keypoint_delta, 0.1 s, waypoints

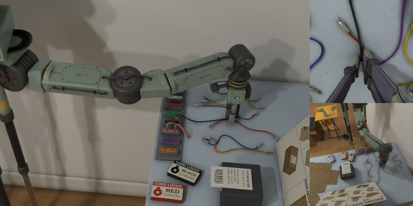R 269 998 1121, 0 100 0, 10 0 99, 6. Base. Camera 1015, 0 64 77, 100 0 0

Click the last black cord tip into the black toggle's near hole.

R465471502536497502524499490 B500501500
